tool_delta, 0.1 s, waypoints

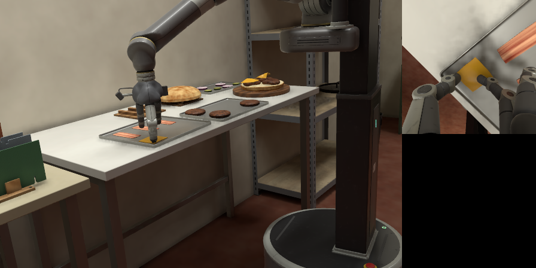R -190 372 1344, 1 100 -3, -18 3 98, 35, tips 0 -30 176, 30 119 162, 0 28 178, -30 124 157. Base. Camera 1252, -2 28 96, 100 8 0

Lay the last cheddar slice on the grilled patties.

R500500503500501500501t500500500i500506494m500501500r500499501
